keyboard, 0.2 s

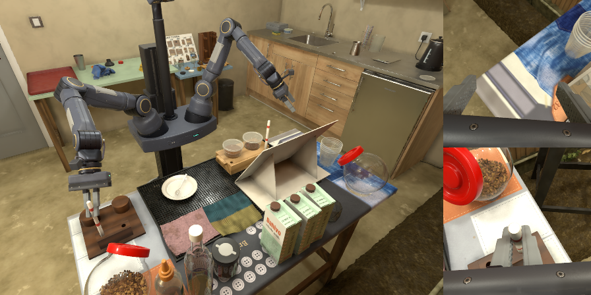R -391 615 522, 13 73 -67, -98 0 -19, 11. L 366 575 1197, 65 74 -14, -21 0 -98, 104. Base. Camera 782, 0 58 82, 100 0 0

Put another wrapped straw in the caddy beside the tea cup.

R> r20 x2
